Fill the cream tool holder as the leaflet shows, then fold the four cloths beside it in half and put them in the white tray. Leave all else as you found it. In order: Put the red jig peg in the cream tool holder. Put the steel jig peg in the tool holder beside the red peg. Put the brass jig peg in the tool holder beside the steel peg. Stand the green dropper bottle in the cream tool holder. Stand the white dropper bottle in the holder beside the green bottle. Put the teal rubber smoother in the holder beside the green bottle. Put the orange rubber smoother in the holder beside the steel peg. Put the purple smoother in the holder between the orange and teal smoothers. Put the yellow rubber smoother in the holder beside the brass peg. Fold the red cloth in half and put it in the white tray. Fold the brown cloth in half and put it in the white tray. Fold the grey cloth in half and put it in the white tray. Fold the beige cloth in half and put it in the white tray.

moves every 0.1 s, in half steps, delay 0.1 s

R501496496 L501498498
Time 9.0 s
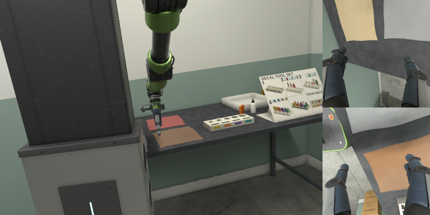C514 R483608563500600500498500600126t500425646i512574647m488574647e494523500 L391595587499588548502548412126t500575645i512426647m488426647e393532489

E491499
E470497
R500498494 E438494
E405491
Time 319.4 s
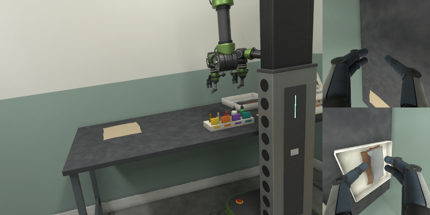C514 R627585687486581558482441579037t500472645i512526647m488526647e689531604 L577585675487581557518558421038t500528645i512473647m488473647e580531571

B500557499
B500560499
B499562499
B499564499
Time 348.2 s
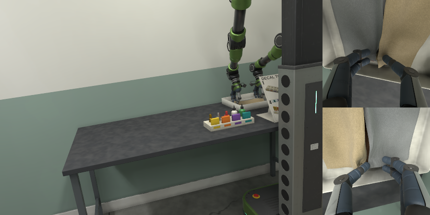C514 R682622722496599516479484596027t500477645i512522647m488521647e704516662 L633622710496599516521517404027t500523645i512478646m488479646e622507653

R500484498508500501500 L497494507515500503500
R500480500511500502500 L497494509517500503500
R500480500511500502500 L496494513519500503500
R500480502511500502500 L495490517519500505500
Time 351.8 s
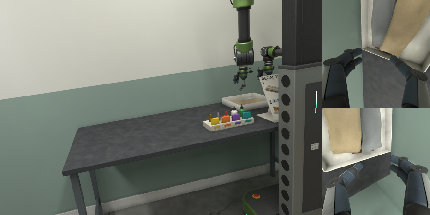C514 R687589713488583554482445581064t500458646i512540647m488540647e721531616 L637589702488583554518555419065t500542645i512459646m488460647e617530603

R507470482506500501500t500493500i500507500m500507500 L508470478t500506500i500494500m500494500
R506478487504500501500 L505478485504500501500i500496500m500496500
R503486491 L505486491
Rm500502499
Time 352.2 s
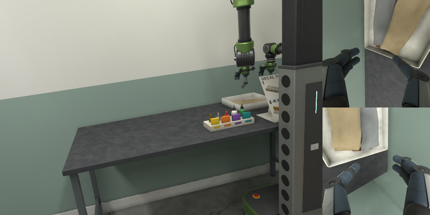C514 R689583709487581557482442579077t500452646i512546647m488546647e723531611 L639583698487581557517558421077t500548645i512454647m488454647e616531598

hold
hold
hold
hold
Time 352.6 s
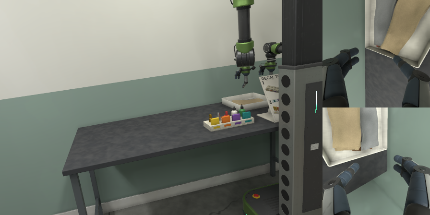C514 R689583709487581557482441579080t500451646i512548647m488548647e723531610 L639583698487581557517559421079t500549645i512453647m488452647e616531598

hold
hold
hold
hold
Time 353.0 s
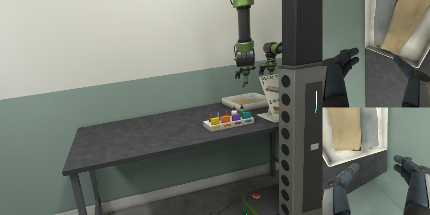C514 R689583709487581557482441579080t500451646i512548647m488548646e723531610 L639583698487581557517559421079t500549645i512453647m488452647e616531598

hold
hold
hold
hold
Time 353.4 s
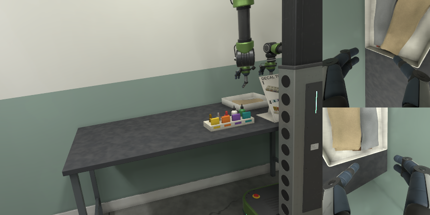C514 R689583709487581557482441579080t500451646i512548647m488548646e723531610 L639583698487581557517559421079t500549645i512453647m488452647e616531598

done
